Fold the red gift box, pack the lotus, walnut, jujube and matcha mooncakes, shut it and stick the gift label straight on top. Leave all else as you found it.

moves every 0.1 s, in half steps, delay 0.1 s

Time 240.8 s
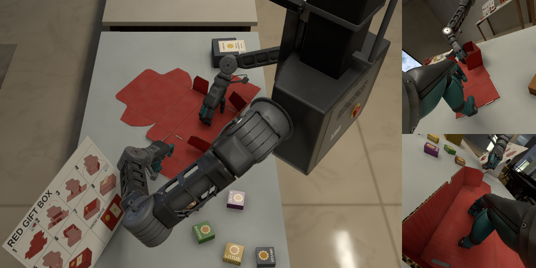C551 R515853559503600495437498422070t515504624i521591625m504587625r488591622e611776580 L470841494513597520446524419026t516482606i516425608m506457574r490460566e469759390

L504558496
Rm500489501 L504530498
Rm500490501
Rm500492501 L501502496
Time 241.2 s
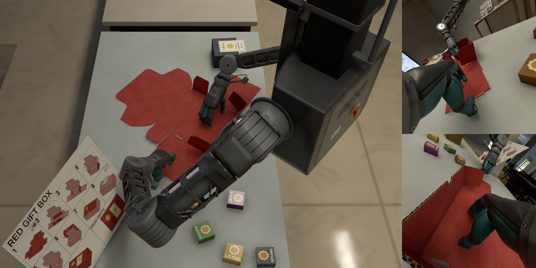C551 R515853560503600496437499422068t515504624i521591625m504584624r488591622e611776580 L470850493513597520445524420026t516482606i516425608m506457574r490460566e471764392

Rt499513501m500493502 Le493494502
Rm500494502 L503486497
Rm500495502 L501462499
Rt499511500m499496502 L496462513499496499500
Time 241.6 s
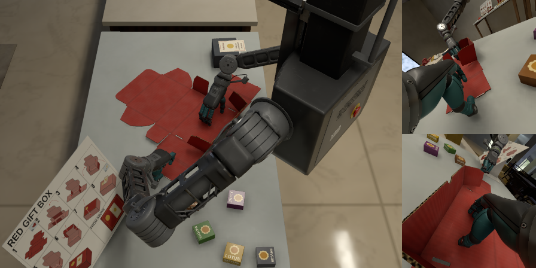C551 R515853560503600496437499423068t515505625i521591625m504585625r488591622e611776580 L470848493513597520445524420026t516482606i516425608m506457574r490460566e470763392

Rm499497502 L484482537497488500500
Rt499510500m500499503 L472500575497480500500
Rm500500503 L459508609496470502500
Rt499509500m500500503 L451508629496464502500e482526601
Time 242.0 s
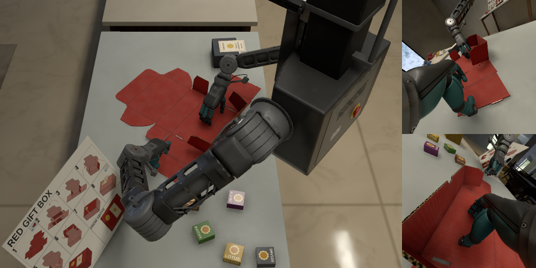C551 R516853560503600496437499423067t515506625i521591625m504586625r488591622e611776580 L465845505511597520454523414026t516482606i516425608m506457574r490460566e468763396

Rt499508500m499501503 L447510634497464503500e484518611
Rt499507500m499502503 L453512615497468503500
Rm499503503 L468514585497476503500
Rt499506500m499503503 L482518546497486503500
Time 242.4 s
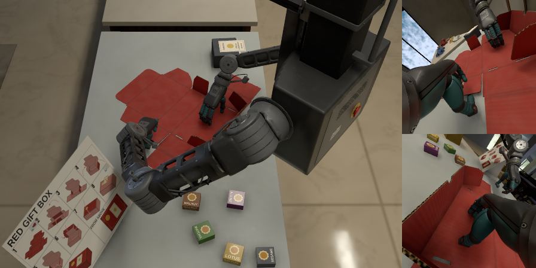C551 R516853560503600496437499423067t515506625i521591625m504587625r488591622e611776580 L456846529506598519474520406026t516482606i516425608m506457574r490460566e465768418

Rt499505500m499504503 L492526514499494501500
Rt499504500m499504503 L500532497
Rt499503500m499505502 L503534494
Rt499502500m499506502 L501528496
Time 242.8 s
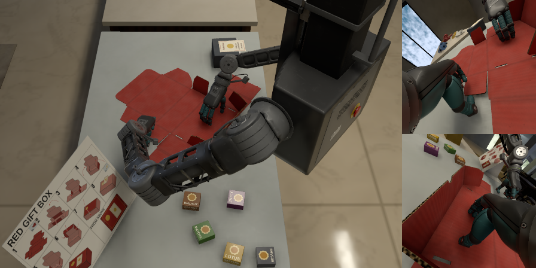C551 R516853560503600495437498423067t515507624i521591625m504587625r488591622e611776580 L453852535504598518480519404026t516482606i516425608m506457574r490460566e467771426

Rm499507503 L503522497
Rt499500501m499507503 L509516505
Rm499508503 L516508518
Rt499499501m500509503 L522502526
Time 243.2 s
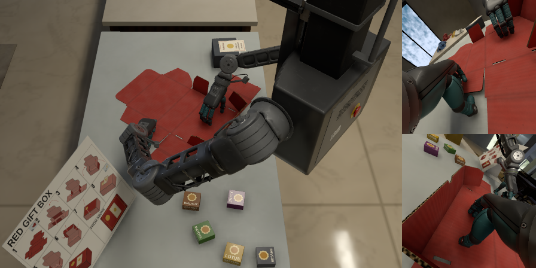C551 R516853560503600496437499423067t515507625i521591625m504587625r488591622e611776580 L454856537504598519480519404026t516482606i516425608m506457574r490460566e469773428

Rm500510503 L524500527
Rt498498500m499511503 L522494520
Rt498497499m499512502 L515486511e489488506
Rt498496499m499512502 L509480505t501499500
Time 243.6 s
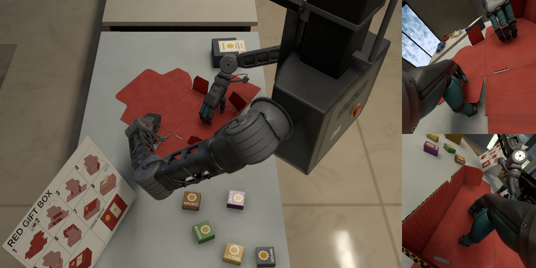C551 R516853560503600496437499423067t515507625i521591625m504587625r488591622e611776580 L458855542504598518479519404026t516482606i516425608m506457574r490460566e470774432

Rt498495499m499513502 L510474510
Rt498495500m499514502 L513470512
Rt498494500m499515502 L515470514
Rt498493500m499516502 L516474518
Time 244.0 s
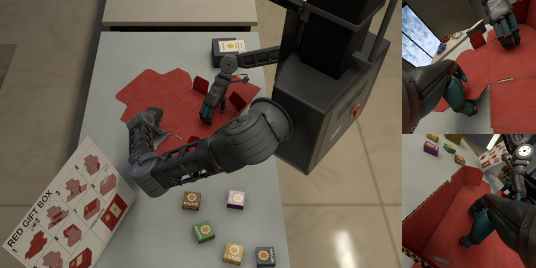C551 R516853560503600495436499423067t515507624i521591625m504587625r488591622e611776580 L460849545504598519480519404026t517481607i516425608m506457574r490460566e467771433

L519478521
Rt499492500m499517502 L522482523503500500500
Rt499491499m499518502 L524484527508500500500
Rt499490499 L525488529511500497500
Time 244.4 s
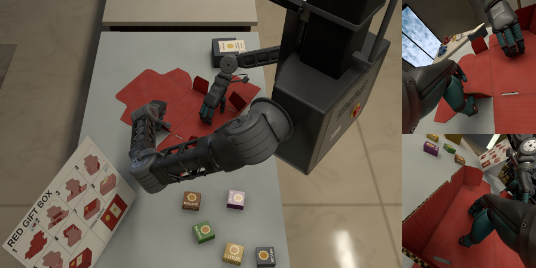C551 R516853560504600496436499423067t515507625i521591625m504587625r488591622e611776580 L464845550504598520479521404026t517482607i516425608m506457574r490460567e466769435

Rt499489499m499519502 L527494530513498495500t500498499r500500499
Rm499520501 L529502533514498497500
Rt499488499m499521501 L528510532514500497500
L527518530514500497500t501498499
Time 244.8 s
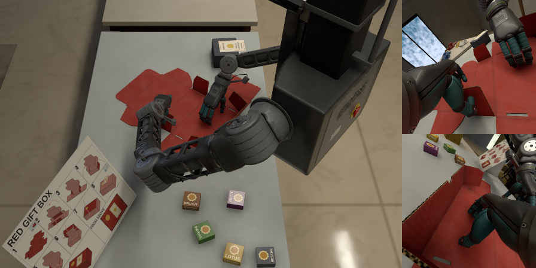C551 R516853560503600496436499423068t515506625i521591625m504587625r488591622e611776580 L469843558506595529480530407026t516482607i516425608m506456574r490460566e469772438

Rt499488499m499521501 L525526529513500498500
Rm499520501 L522532523513500498500t501499499
L518538516513500498500
Rt500497499 L506516500510498498500
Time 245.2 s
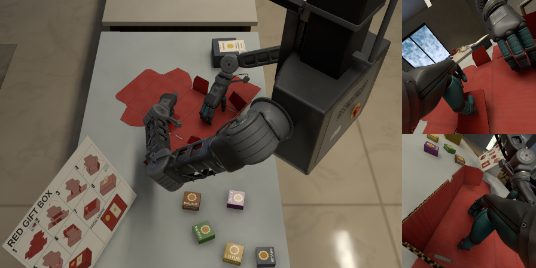C551 R516853561503600495436498423077t514498624i521591625m504590624r488591622e612776580 L474847565508592537480538410025t516481606i516425608m506457574r490460566e477779443

Rt500498499 L492476482t501500500e482490475
Rt501499499 L473450461496502502500
Rt501499500 L463448443483506503500t500501501
Rt501500501 L463452422479514505500t499501501
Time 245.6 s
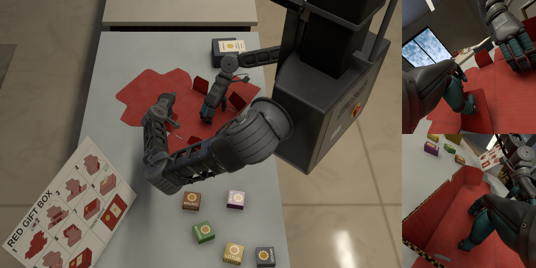C551 R516853561503600495436498423077t514498623i521591625m504591624r488591622e612776580 L472844563508591540481541411025t517480606i516425608m506457574r490460566e475778439

Rt501501501m499517502 L462448399479522505500
Rt501502501m498517502 L476462376483526503500
Rm498516502 L491484363490526502500e481470403
Rt501503500 L506508353494526500500e496478395
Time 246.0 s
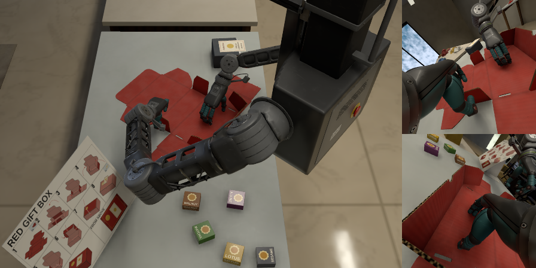C551 R516853561503600495437498423077t514499624i521591625m505591624r488591622e612776580 L465834540509596526465527410026t516481606i516425608m506457574r490460566e464767425

Rt502504500 L511514347496526499500e506478394
Rt502505500 L514520349496526499500e512478399
Rm498515502 L513524359497522500500e517476412
Rt502506501 L511528385499518499500
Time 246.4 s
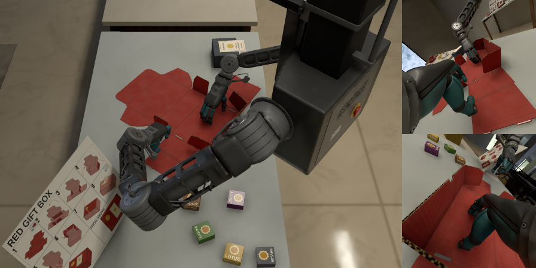C551 R516853561503600495437498423077t514499624i521591625m504591624r488591622e612776580 L467836513512597522451525416026t516481606i516425608m506457574r490460566e465762402

Rt502506501 L510532416499512499500
Rt502507501m498514503 L504548452499508499500
Rt503508501m498513503 L501566476
L501558490
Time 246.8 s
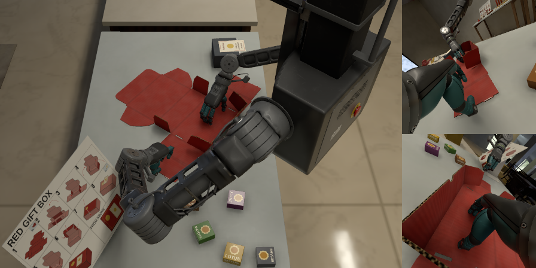C551 R516853561503600495437498423076t514499624i521591625m504591624r488591622e612776580 L468845495514597520443524421026t516481606i516425608m506457574r490460566e468761393

Rt503509501 L503530494
Rt503509501
Rt503510501m498512502 L498500493
hold
Rt503511501
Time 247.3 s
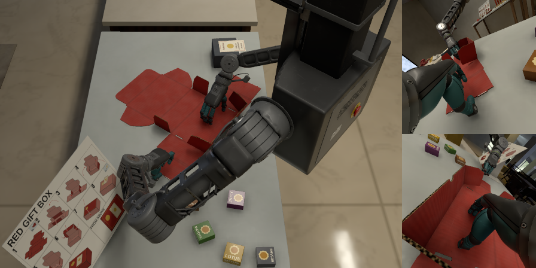C551 R517853561503600495437498422076t515500624i521591625m504592625r488591622e612776580 L469851495515597520443525421026t516481606i516425608m506457574r490460566e470765395

Rm498511503
Rt503512501 L497500489
L497500486
Rt503512501m497511503
hold
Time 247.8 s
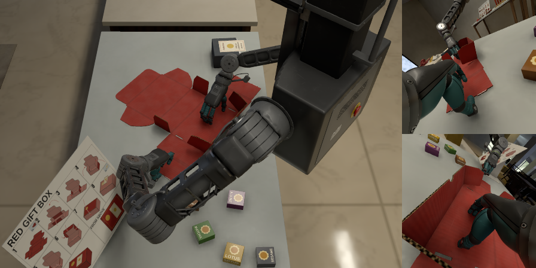C551 R517853561503600495437498422075t515501624i521591625m504592625r488591622e612776580 L468851494514597520443524421026t516481606i516425608m506457574r490460566e470765395

Rt503512501m497510502
hold
L500506494
Rt503512500 L500518494
L501528493
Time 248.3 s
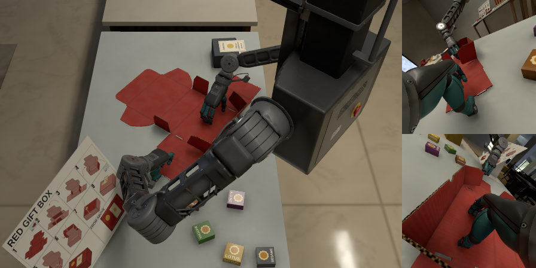C551 R517853561503600495437498422074t515502625i521591625m504592625r488591622e612776580 L468851494514597520443524421026t516481606i516425608m506457574r490460566e470765395

L503530497
Rm497509502 L507524504
Rt502511500 L510518510
Rm497509502 L520518516e499510518
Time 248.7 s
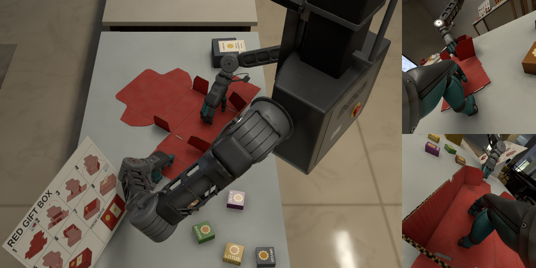C551 R516853561503600495437498422073t516503624i521591625m504591625r488591622e612775580 L469856496514597519443524421025t517481606i516425608m506457574r490460566e471768397

L531518526
Rt502512501 L531512523t499501501
Rm497512503 L529500519
Rm497514503 L527490515504502496500t498498500
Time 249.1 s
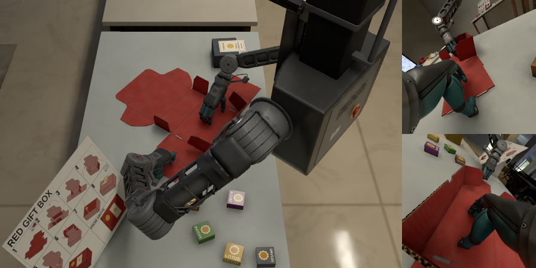C551 R516853560503600495437498422073t516501624i521591625m504587625r488591622e612775580 L470855499512598518443521421029t517485607i516425608m506457574r490460566e470768399

Rm497515503 L525480515t498495499
Rt501513501 L522472515t499493497
Rm497515503 L520466516t500491496
Rt501513500 L522464518505500494500t500489495
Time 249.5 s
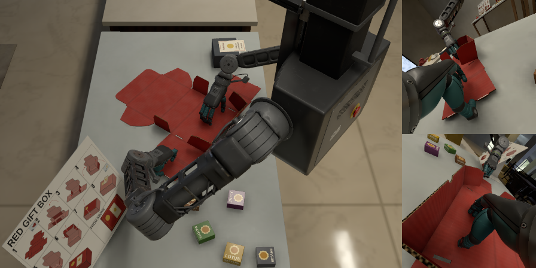C551 R516853560503600496437498422072t515502625i521591625m504588625r488591622e612776580 L471851499513597518443522421033t515489610i516425608m506457574r490460566e469766398

Rt501514500 L525464520512502490500t500488494
Rm497516502 L528468523518502487500t500488494
L534476529519502485500t500489494
L538486533518502484500
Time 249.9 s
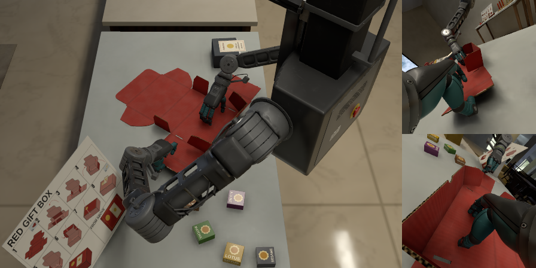C551 R516853560503600495437498423071t515503624i521591625m504588625r488591622e612775580 L472843501517595526444531423025t517481605i516425608m506457574r490460566e469765396

Rm497518502 L539500534518502484500
L529516522518502487500t500501501
Rt501511500m498516502 L516532504517500488500t500505503e519534512
Rt501509500 L508536494512500490500t500510506
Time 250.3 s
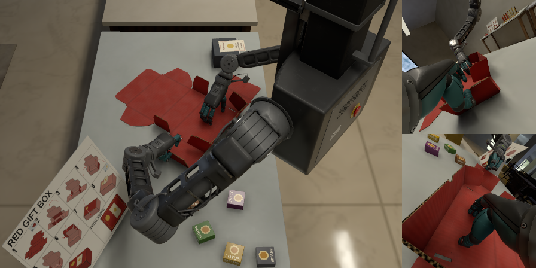C551 R516853561503600496437499423070t515506624i521591625m504591625r488591622e612775580 L476839507526589537447545428012t517468599i516425608m506457574r490460566e472768396

L506518497507500493500t500509504
Rt501506501 Lt500507503
Rt501505501 Lt499505502
Rt501504501m498513502 Lt500503501
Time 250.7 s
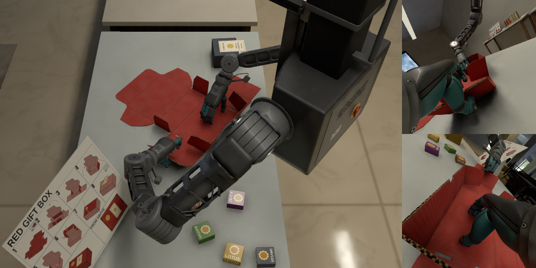C551 R517853561503600496437499423069t515507625i521591625m504592625r488591622e612776580 L477844507529587540449550430026t517482606i516425608m506457574r490460566e474772398

Rt501503500m498513502 L498500493
Rm498513502
Rt501502500m498513502
Rt501501500m498513502 Lt501498500
Lt502499502i500498503m500500502
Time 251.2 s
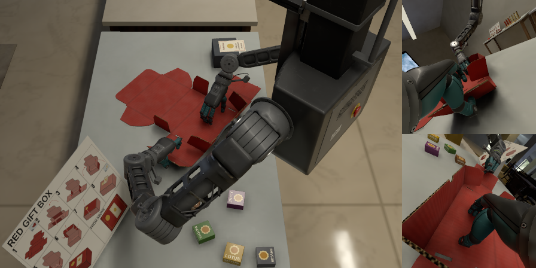C551 R516853561503600495437498423069t515506624i521591625m504591625r488591622e612776580 L477843507529587540449550430028t517483607i516425608m506457574r490460566e474772397

Rt501500501m498513502 Lt502504509i500490512m500499515r500502508
Lt499514515i501479516m498481538r499495532
Rt501500501 Lt496524514i503475511m498451546r498464552
Rt501499500 Lt497522507i505485505m499442532r495436543
Lt497514500m500464511r497447521
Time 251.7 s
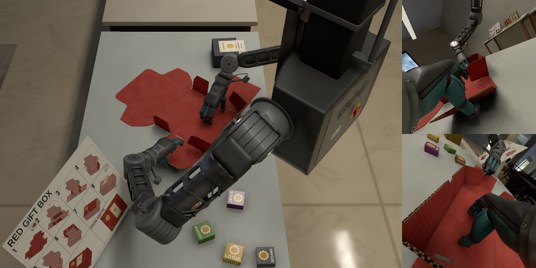C551 R516853561503600495437498423070t515505625i521591625m504590625r488591622e612776580 L477843507529587540449550430063t517498623i517402624m504437614r488453602e474772397

Rt501499500 Lt500506498i502498499m500481500r501473502
Rt501498500m498515502 Lr502488498
Lt501501500
Rt501497500m498516501 L500502492m500498500
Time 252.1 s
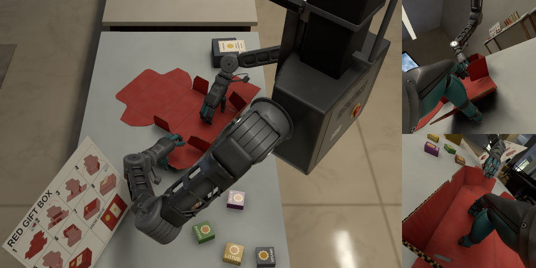C551 R516853561503600495437498423070t515505625i521591625m504590625r488591622e612776580 L477843507529587540449550430096t515512623i521399626m504396625r487398622e474772397

L492500482
L485500469
Rt501496499 L479500464
Rm498517501 L480502465
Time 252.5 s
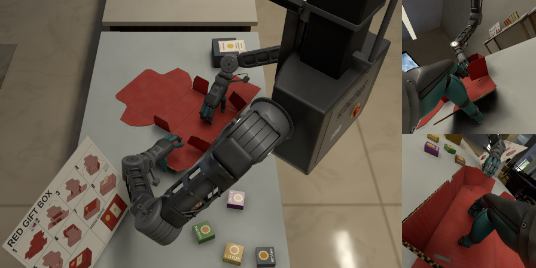C551 R516853561503600495437498423070t515505625i521591625m504590625r488591622e612776580 L475843504529587540449550430096t515512623i521399626m504394625r488394621e474771396

L486502476
Rt500496500
Rm498518501
hold
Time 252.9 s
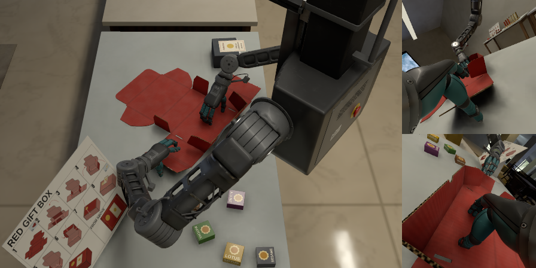C551 R516853561503600495437498423071t515504624i521591625m504590625r488591622e612776580 L472843500529587540449550430096t515512623i521399626m504394625r488394621e474770394

Rt501495500m499518501
hold
Rt501494500 L503500494
L504502496
Rm498519501
Rt500493500 L501502496
hold
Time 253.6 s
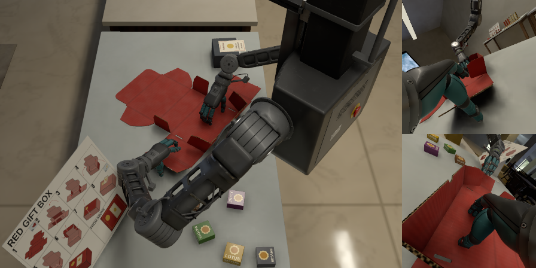C551 R516853561503600495437498423071t515504624i521591625m504590625r488591622e612776580 L473843500529587540449550430096t515512623i521399626m504394625r488394621e474770394

hold
Rt500493500 Lt499489501i501494498m500513501r500509501
Rt500493500m499519501 Lt498481503i501507502m500515501r499515503
Lt498465503i503515503m499514501r497515502
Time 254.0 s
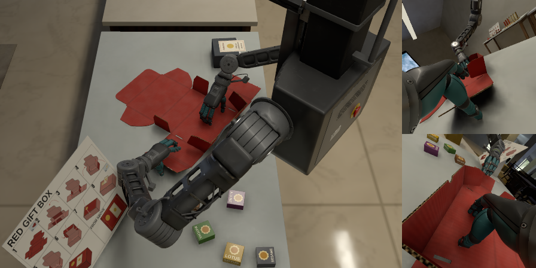C551 R516853560503600496437499423071t515504625i521591625m504590625r488591622e611776580 L473843500529587540449550430092t515506624i521397625m504401626r488399622e474770394

Rt500493499 Lt499468500i503515503m499515499r496515501
Lt501470498i502515502m500515499r498515500
Rt500492499 Lt503471495i500515501m500514498r500515499
Lt504473493i499515500m501514497r502514498
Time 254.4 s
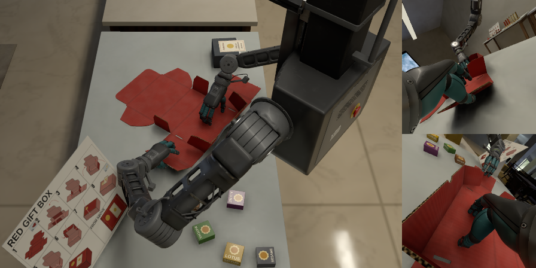C551 R516853560503600496436499423072t515503625i521591625m504591625r488591622e611776580 L473843500529587540449550430034t514468625i524417629m503421625r484420624e474770394

Rt500493499 Lt505474491i498515499m501514496r502514497
Lt505480491i498515498m501513495r502514496
Rt499493498 Lt504491495i498515497m500513494r502513495
Rm500517501 Lt502501499i499515497m500513494r502513495
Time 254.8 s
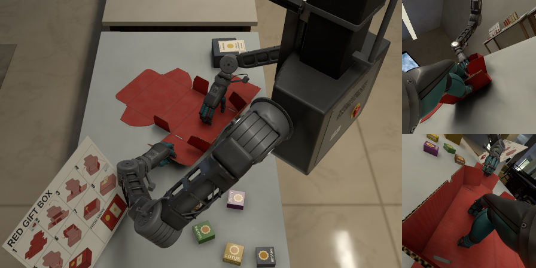C551 R516853560503600496436499423073t516503625i521591625m504592625r488591622e611776580 L473843500529587540449550430000t517447620i522433629m504433622r486434621e474770394

Rm500516501 Lt501508501i499515497m500512494r502513495
Lt500509501i499515496m501512494r501513494
Rm500515501 L504492498t499506500i498514495m501511493r501512493
Rm500514502 L512478508t498500499m501511493r501511493
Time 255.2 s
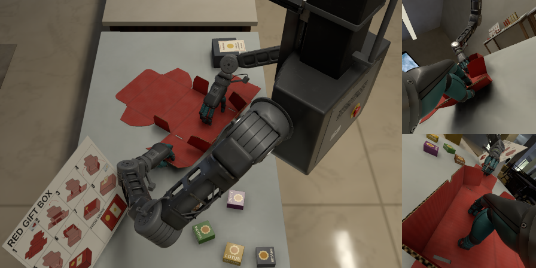C551 R516853561503600495436498423074t515503624i521591625m504593625r488591622e611776580 L473843500529587540449550430001t517462623i522445626m504447615r488449615e474770394

L518460516496500504500t498495499m501509496r502511492
Rm500513502 L522446523486500509500
Rm500513502 L524438530479500513500i501498500m500507499r502510493e462450506
Rm500512502 L527438536475500518500t499489497m501507498r501509492
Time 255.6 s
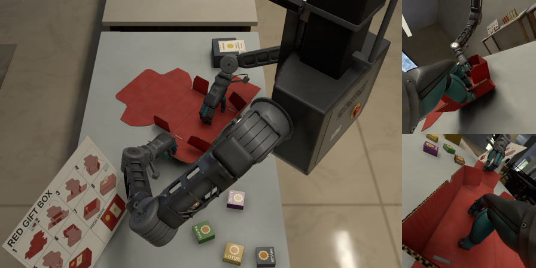C551 R516853560503600495436498423074t515502624i521591625m504593625r488591622e612776580 L477834505525590534447543427000t515469625i520454623m505455612r489457609e471766393

Rt499494500 L533444541474498519500t498488497m500508497r500510491
Rt499495500 L539450550471498519500t497487496m499509494r500509491
Rt499496500m500512502 L543456556470498521500t496486496m499509491r500509492
Rt499497500 L546464562470498521500t496485496m500507492r501508492
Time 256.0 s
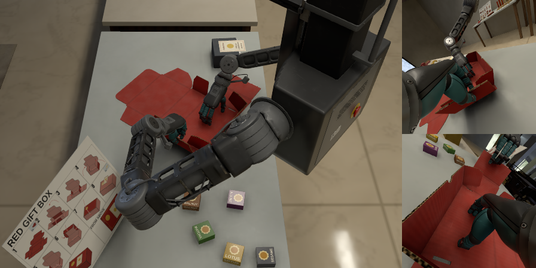C551 R516853560503600495436498423074t515502624i521591625m504592625r488591622e611776580 L483824514511598515442519421003t514474626i521450623m505460612r490461605e463757401

L548476566470498521500
Rm500511502 L551486569470498521500
Rt498498500 L551496569471498522500e496498630
L548508566470498524500e509498634
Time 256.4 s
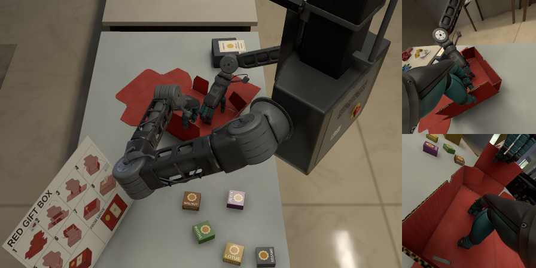C551 R516853560503600495436498423074t515502624i521591625m504592625r488591622e611776580 L492819525497600495441495420005t514476626i521450623m505462609r490463604e458757422

L539516555471498522500
Rm501510502 L524520533471500519500
L507520510474500519500
L493522490475498518500
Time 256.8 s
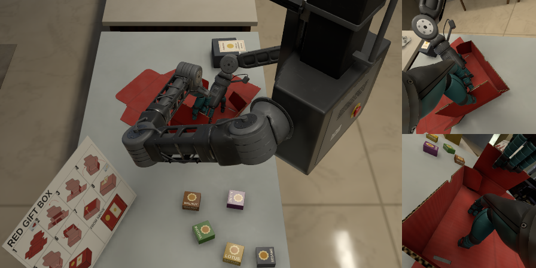C551 R516853560503600495436498423074t515503624i521591625m504593625r488591622e611776580 L499821536480594471444465425006t514477626i521450623m505462609r490463604e461756448

L484526477478498515500
Rm501509502 L476532467482500513500
Rm501508502 L475536463485500510500
L476540464488500508500t500480496m500496502r500498503
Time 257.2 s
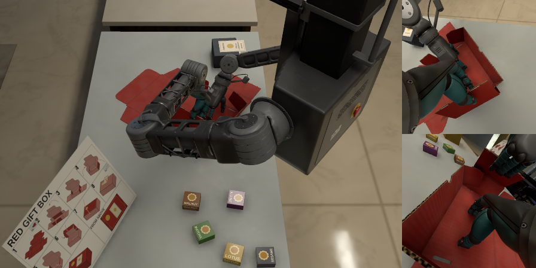C551 R516853560503600495436498423074t515503624i521591625m504593625r488591622e611776580 L497824532470586459449449430007t513478626i521450623m505463608r490463604e463755455

L481536471492500506500t499480496m500493503r500497505
Rt498498499 L489524482t498480496m500492503r499497505
Rm501507502 Lt497482496r500501502
Rt497499500m501507503 Lt495484496m500501500r501506496
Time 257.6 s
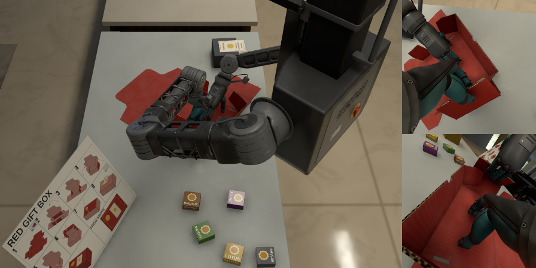C551 R516853560503600495436498423074t516502624i521591625m504592625r488591622e611776580 L493830527465582454452442434006t514474626i521450623m505455612r489456611e463756454

Lt495484496m500505498r502510491
Rt497500500 Lt495486496r502508494
Rm500507503 Lt498493499m500501500r501503498
Rt497501500 Lt500499500m500497501r499498502
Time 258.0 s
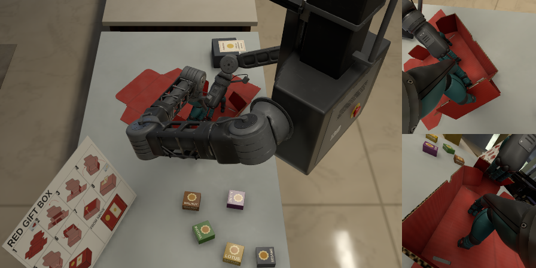C551 R516853560502600495436498423074t515502624i521591625m504592625r488591622e612776580 L493830527465582454452442434006t514475626i521450623m505457611r489458610e463756454

Lt500501500i500497500m500495501r499496502
Rm501506502 L500506494t500503499i500495500m500493501r499496501
Rt497501500 Lt500509498i500483501m500486506r498487505
Lt500512498i500478502m500479510r498474508
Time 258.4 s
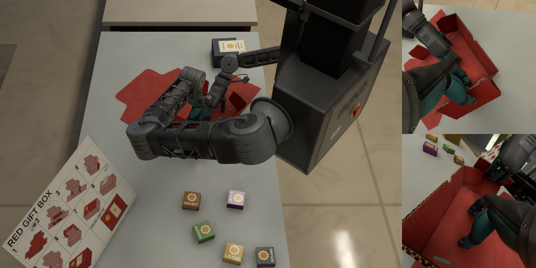C551 R516853560502600495436497423074t515502624i521591625m504592626r488591622e612776580 L492830527465582454452442434016t514479626i521446623m505451613r488454612e463756453

Rm500505502 Lt501509498i500480502m499480510r499477507
Rt497501500 L503502494499500499500m499484506r501485504
Rm500504502 Lt501499499i500495500m499490503r501490502
Rt497502501 Lt501496500
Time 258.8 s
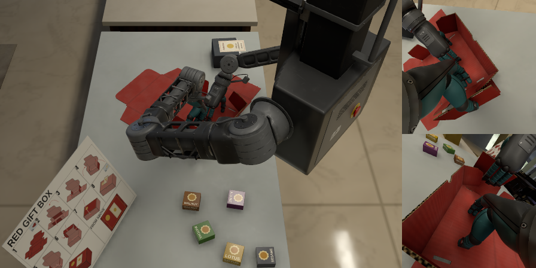C551 R516853560502600495436498423074t515503624i521591625m504592625r488591622e612776580 L492830527466582454452442434051t515491623i521424626m504427624r487428621e463756453

Lt500495500
Rm501503503 Lt500495500
Rt496502500 L494492483512500490500t500494500m500499500r500499500
L480478465529500478500
